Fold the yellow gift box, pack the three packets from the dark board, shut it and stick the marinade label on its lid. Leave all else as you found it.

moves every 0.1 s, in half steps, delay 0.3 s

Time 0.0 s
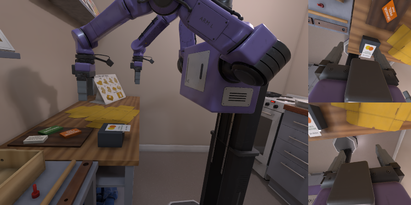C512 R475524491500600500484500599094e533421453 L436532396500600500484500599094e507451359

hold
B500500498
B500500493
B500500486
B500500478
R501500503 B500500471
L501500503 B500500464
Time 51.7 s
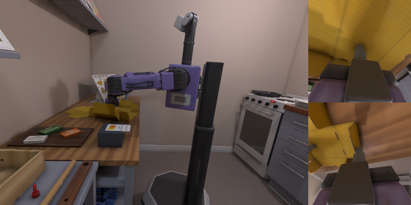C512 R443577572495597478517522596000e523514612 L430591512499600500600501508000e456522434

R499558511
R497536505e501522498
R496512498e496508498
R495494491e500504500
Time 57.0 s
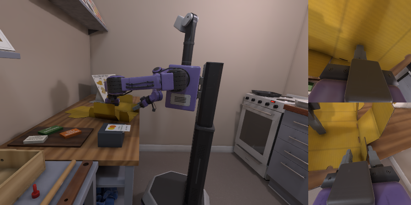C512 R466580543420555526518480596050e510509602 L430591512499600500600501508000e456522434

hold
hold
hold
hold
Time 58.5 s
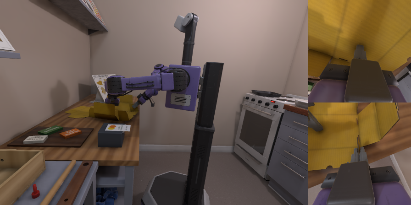C512 R463578544440577524512479597006e514498604 L430591512499600500600501508000e456522434

R449508509484500426500e459514461
R450512508484502426500e446528446
R453518507486500427500e436536428
R455524506485500429500e434544414
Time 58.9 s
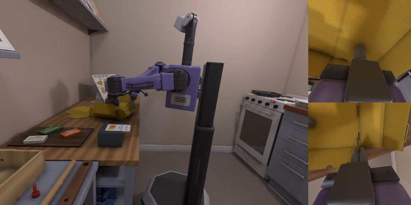C512 R457577545483597516503484599006e511497600 L430591512499600500600501509000e456522434

R460526506487500434500e439556405
R465528504488502441500
R471530504491502449500
R477530502492502461500
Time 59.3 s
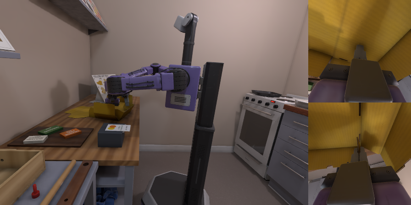C512 R451578546529595507498493600006e499504585 L430591512499600500600501509000e456522434

R485526499496500476500
hold
hold
hold
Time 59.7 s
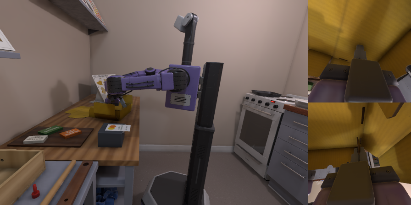C512 R447581547557582501497501600006e492515567 L430591512499600500600501509000e456522434

hold
L511484501499506497534
L519444502499512497500e496470489
L524402505501516498500e494452489
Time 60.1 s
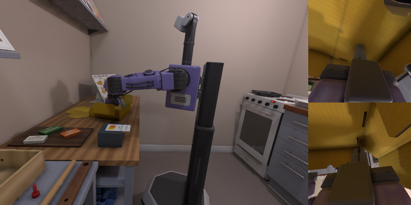C512 R446582547559580501496501600006e492516565 L430591512499600500600501509000e456522434

L527380504500516500500e496444485
L545390508500520500500
L567410513498522499500
L586444518499526497500
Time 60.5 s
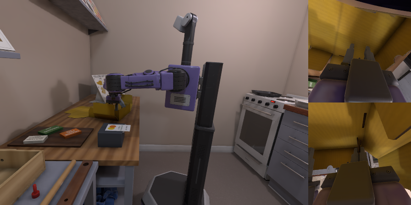C512 R446582547559580501497501600006e492516565 L433581512500600500600500502034e455516432

L593482519499524497500e500484509
L571528513499518497500e498516508
L540564508e500540509
L513584501500504500500e501550503
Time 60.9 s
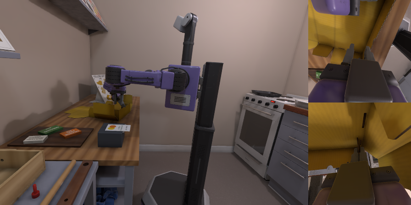C512 R446582547559580501497501600006e492516565 L445566515499600500599501488034e455509432

L502592501e503554504
L500592500e504552506
L498588499e505548503
L498562499
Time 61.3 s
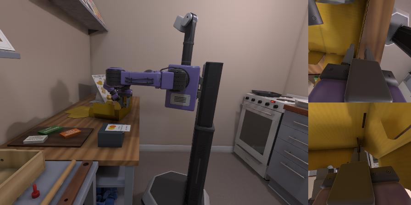C512 R446582547559580501497501600006e492516565 L452577516500600500598500482034e455516433

hold
hold
hold
hold
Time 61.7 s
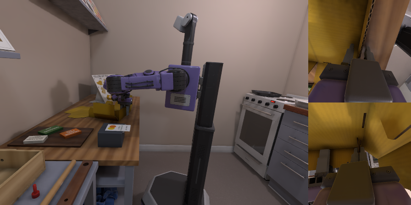C512 R446582547559580501497501600006e492516565 L452590516500600500598500482034e456522433

hold
hold
hold
L500500500
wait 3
L497502501500500500466
hold
